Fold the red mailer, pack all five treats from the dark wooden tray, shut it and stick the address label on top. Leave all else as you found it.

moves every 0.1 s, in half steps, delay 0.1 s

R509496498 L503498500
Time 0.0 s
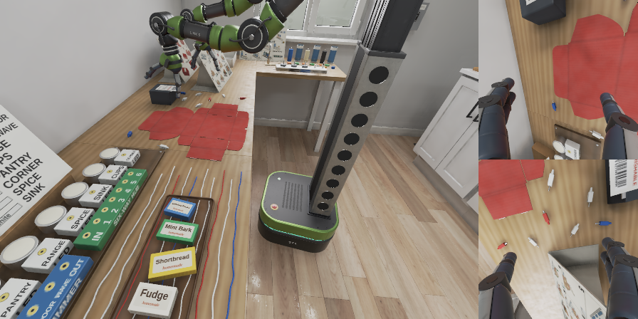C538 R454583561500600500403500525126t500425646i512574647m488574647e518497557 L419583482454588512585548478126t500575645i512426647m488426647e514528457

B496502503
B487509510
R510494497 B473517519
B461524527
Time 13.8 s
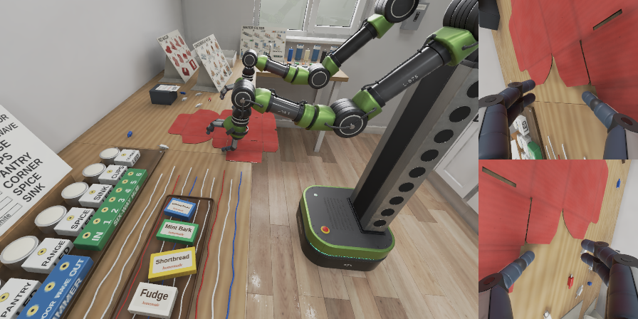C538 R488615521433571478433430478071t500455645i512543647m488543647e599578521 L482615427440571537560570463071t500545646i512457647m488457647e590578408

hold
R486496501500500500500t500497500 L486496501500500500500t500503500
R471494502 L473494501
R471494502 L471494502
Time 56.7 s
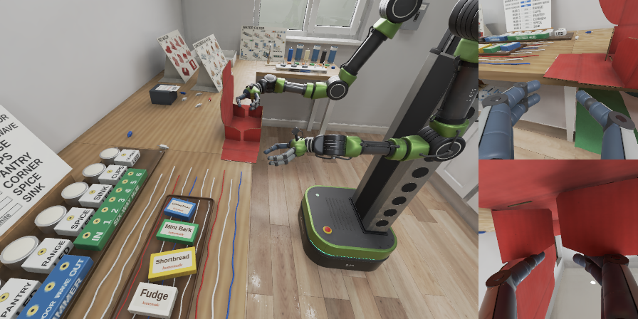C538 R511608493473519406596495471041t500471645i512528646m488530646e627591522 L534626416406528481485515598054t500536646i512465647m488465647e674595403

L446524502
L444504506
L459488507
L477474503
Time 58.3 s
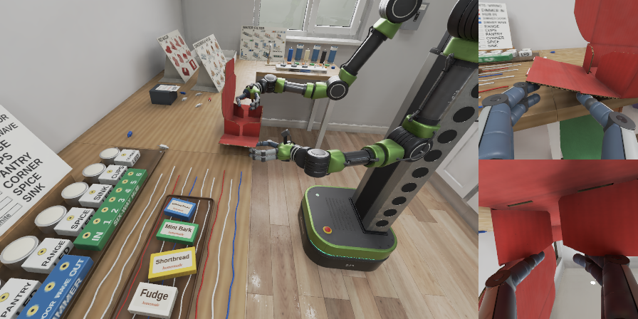C538 R511608494472519406596496471042t500470645i512529646m488530646e627592522 L518617417407515533534510593055t500537646i512465647m488465647e647598403

Lt500499500
L497494500503508498500
hold
hold
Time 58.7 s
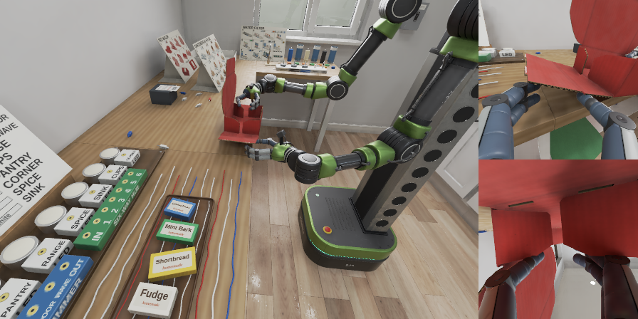C538 R510608494472519406596496471043t500470645i512529646m488530646e627592522 L516615417413515548549504587055t500537646i512465647m488465647e638597400

L500500500
hold
R505512496
R505510496
R505506496
R503504495
hold
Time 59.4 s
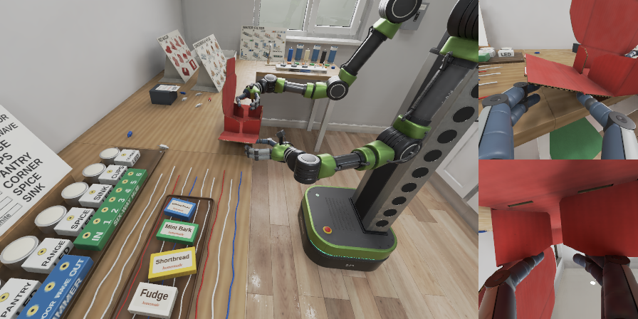C538 R511608494472519406596496471043t500469645i512529646m488530646e627592522 L516615417414515548549503587055t500537646i512465647m488465647e638597400

R505504496
hold
hold
R503504498
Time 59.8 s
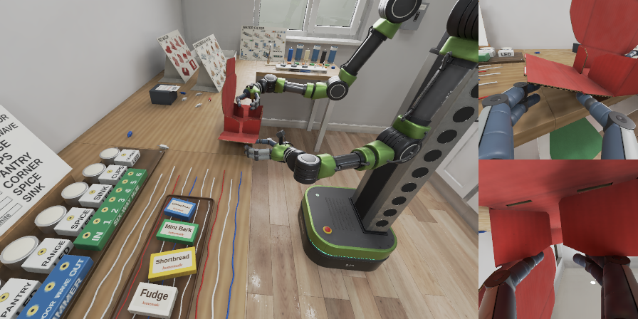C538 R511607493472519406596496471043t500469645i512529646m488530646e627592522 L516615417414515548549503587055t500537646i512465647m488465647e638597400

Lt500499500
Lt500499499
L498498494497502502500
R503500498 L494500482489506506500
R503498498 L489500473483510511500
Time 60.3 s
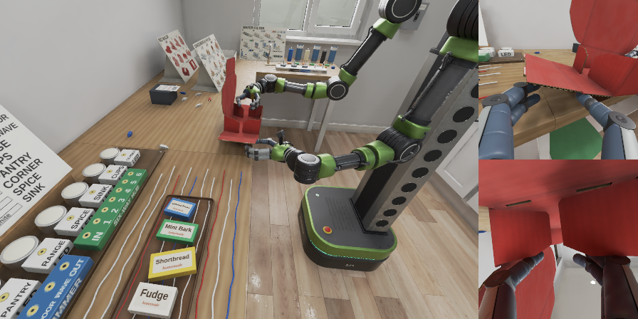C538 R511607493472519406596496471043t500469645i512529646m488530646e627592522 L516615417414515549550504587054t500536645i512465647m488465647e637597400

R502496499 L487500467479514512500
R502496499 L487500467476514514500t500501501
L487498464471516515500
L488498466468516518500
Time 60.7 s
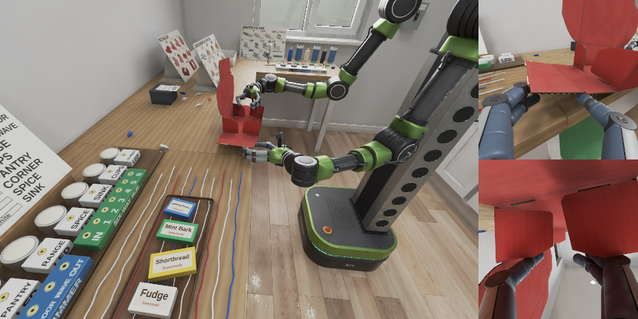C538 R511607493472519406596496471044t500469645i512530646m488530646e627592522 L514615413416515552554515583054t500536645i512465647m488465647e633596398

L487496464468516518500
L492496471473512514500
L495496481482508509500
hold
